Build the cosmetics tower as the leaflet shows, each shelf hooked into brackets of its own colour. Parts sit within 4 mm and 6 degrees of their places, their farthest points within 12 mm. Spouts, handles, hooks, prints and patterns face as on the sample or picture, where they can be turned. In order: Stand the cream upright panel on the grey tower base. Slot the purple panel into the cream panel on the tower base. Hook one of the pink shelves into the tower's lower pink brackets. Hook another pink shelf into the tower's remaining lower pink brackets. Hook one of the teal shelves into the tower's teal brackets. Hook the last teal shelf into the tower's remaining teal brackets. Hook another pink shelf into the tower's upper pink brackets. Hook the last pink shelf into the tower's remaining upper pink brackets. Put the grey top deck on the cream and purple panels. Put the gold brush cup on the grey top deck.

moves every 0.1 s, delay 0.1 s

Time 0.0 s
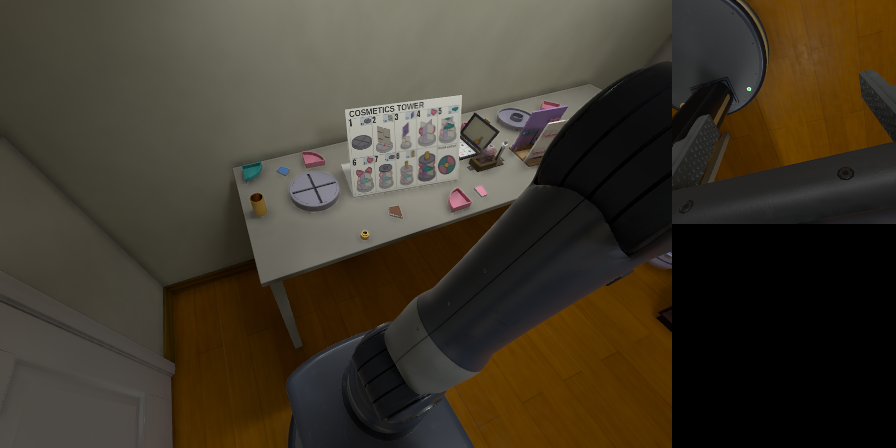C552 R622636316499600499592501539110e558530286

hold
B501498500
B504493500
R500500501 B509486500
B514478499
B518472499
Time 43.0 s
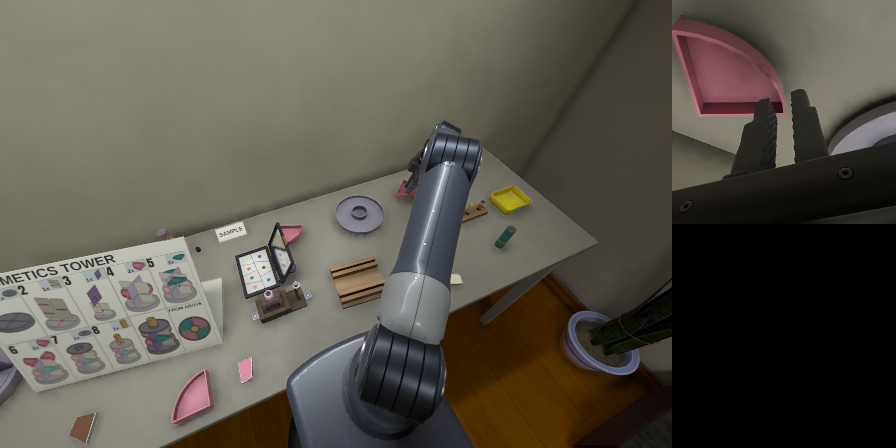C552 R568679428472596503486499401015e559585354

hold
R495499501
R489500504500501500500
R481501509500503500500
R475502512500504500500
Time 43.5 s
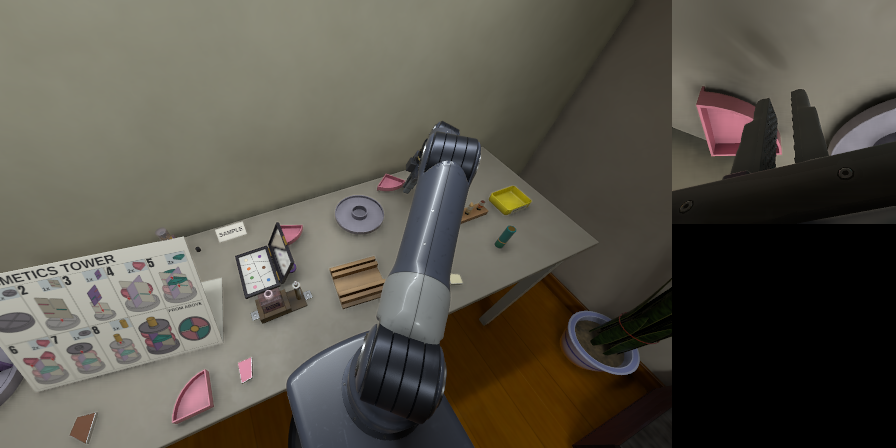C552 R566679429472596504485499401015e558585354

R474503512500503500500
R479505510500503500500
R488511506
R496515502
R499514500
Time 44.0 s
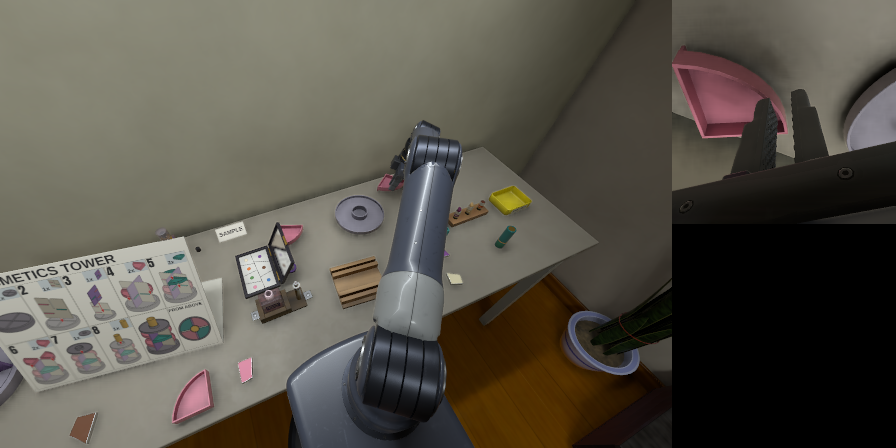C552 R556683434473596505479499402015e552589357

R499510499
hold
hold
hold
R500502498500500500486
hold
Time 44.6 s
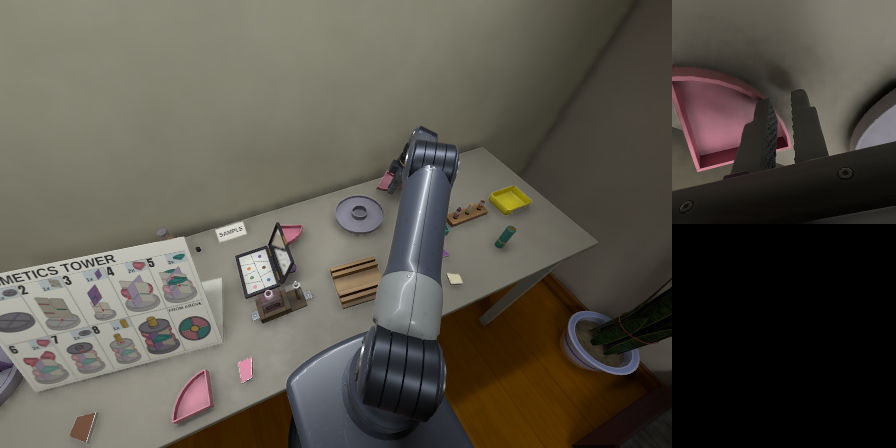C552 R555687435473596505479499402014e552592358

hold
R499501499
hold
hold
hold
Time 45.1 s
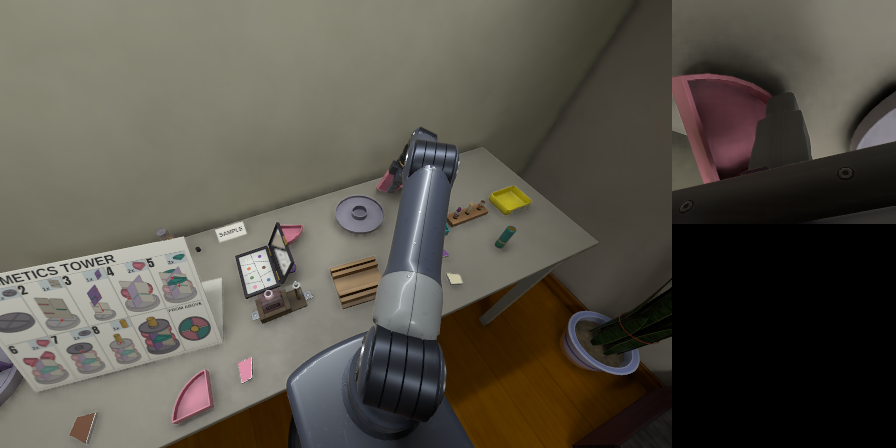C552 R555687435473596505479499402000e552592358

hold
R500499499500500500515
hold
hold
hold
hold
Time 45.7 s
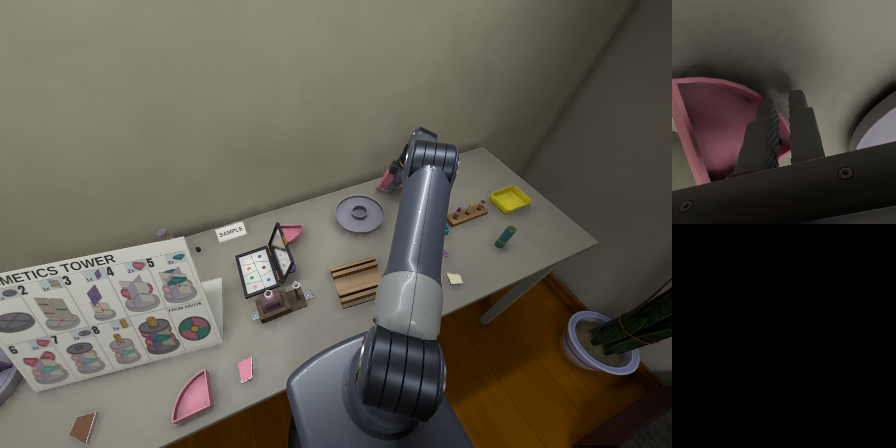C552 R555687435473596505479499402015e552592358

hold
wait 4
R500495499
R500488499
R500482499
R500479499
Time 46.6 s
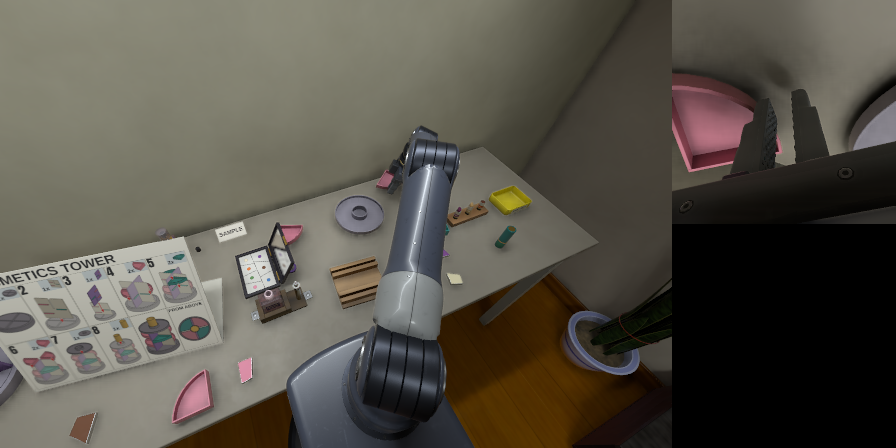C552 R555684435473596505479499402015e552589357

R500484499
R500492499
hold
hold
R500499499501496499500
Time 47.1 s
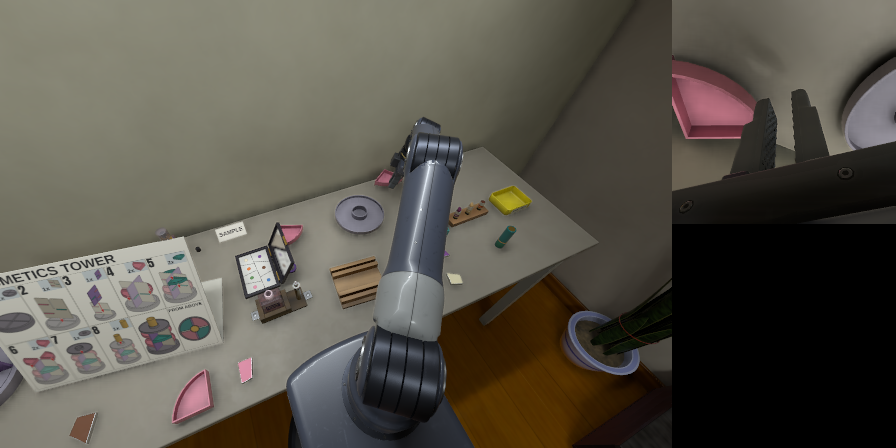C552 R555679435473596505479499402015e552587356

R501499500503490498500
R502498501506481496500
R503497501508472495500
R504497502509466493500
R505497502510462492500
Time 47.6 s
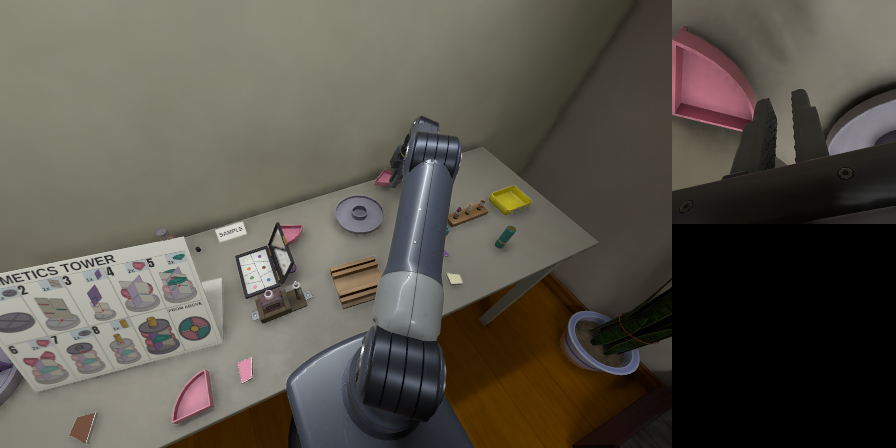C552 R556679435477597506513509401015e551586356

R504497503510460492500
R505497503508461492500
R505498503507461492500
R504498502507460491500
R504498503507459491500
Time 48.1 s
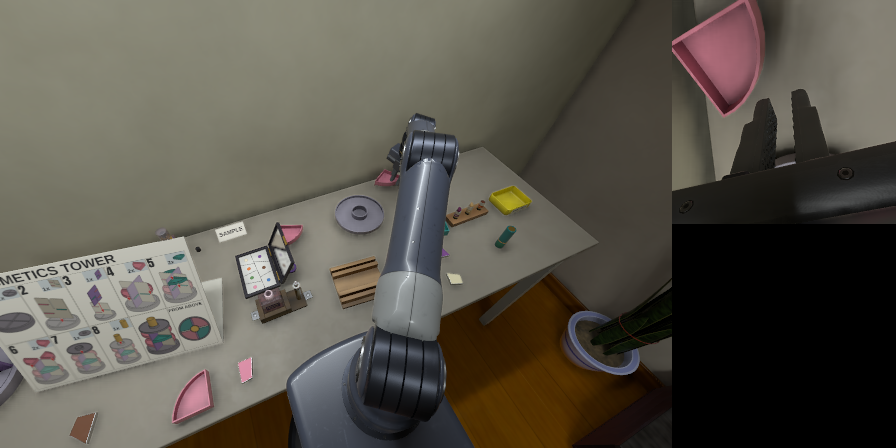C552 R559678437487599508582515445015e549585357

R504497503506461491500
R504498504505460491500
R503498504504460491500
R504500503503460491500
R504499504502460490500
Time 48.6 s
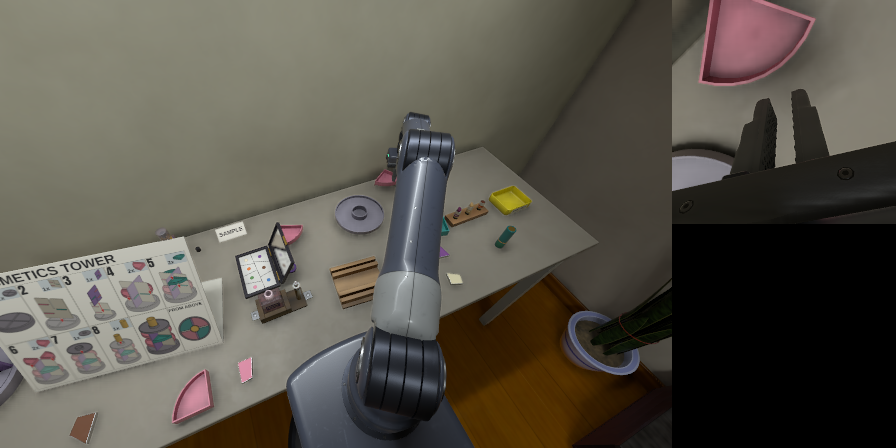C552 R561678440495599510599503510015e548585357

R504499504502461490500
R504499504501460490500
R503499504500460490500
R503500505499459489500
R503500505499460489500
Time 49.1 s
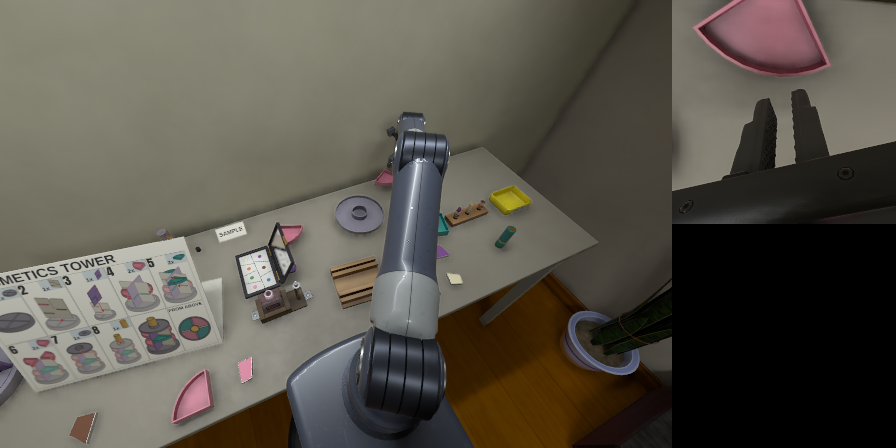C552 R563678443506599512558486580015e546587358

R504501505498461490500
R504501505497461490500
R503501506497461489500
R502500506496461489500
R503501505495462489500
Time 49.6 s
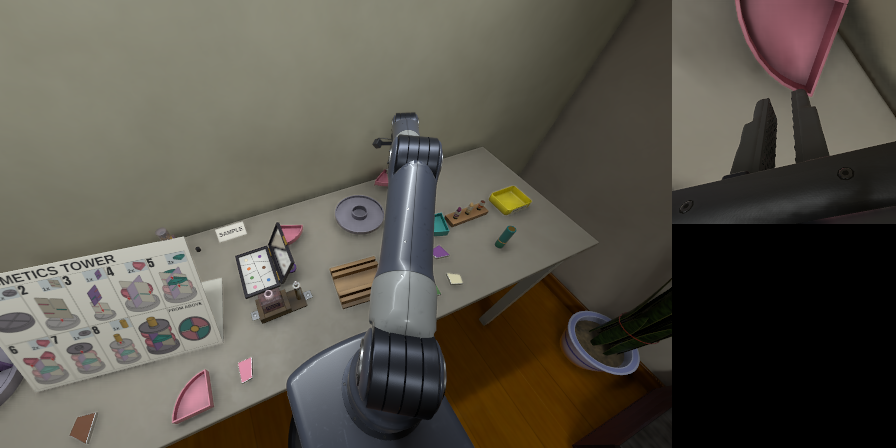C552 R565679446515598515486488598015e544590359

R503501505495464489500
R502500505495468490500
R502500503496478493500
R502500502497486496500
R500499500499493498500
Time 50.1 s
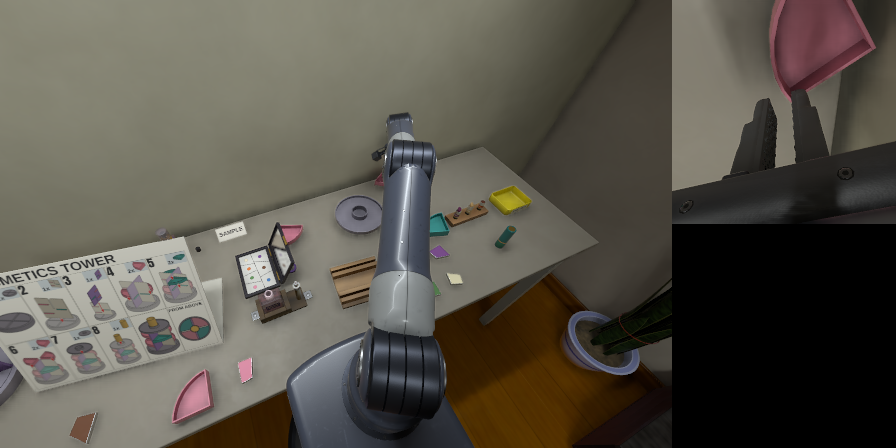C552 R566679449522596516440501580015e542594360

hold
R500498499
hold
R500500499
hold
R500502499
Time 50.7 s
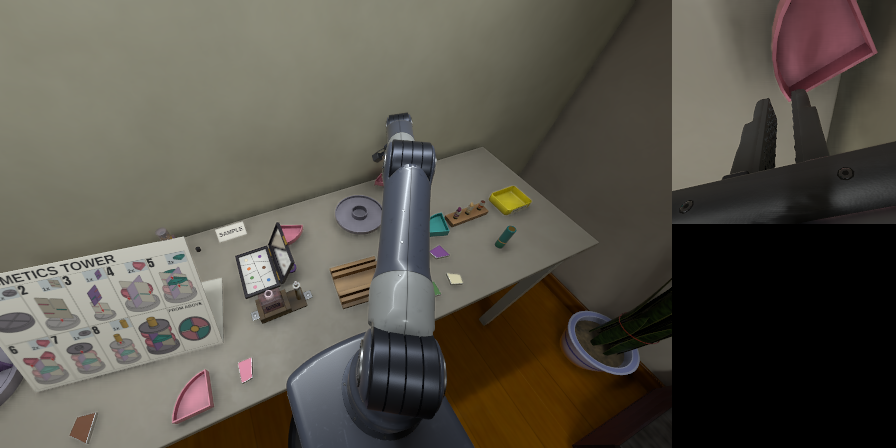C552 R566679449522596516438501578015e542593360

R499506498
R499511498
R499515499
R500514499
R500510499500500501500
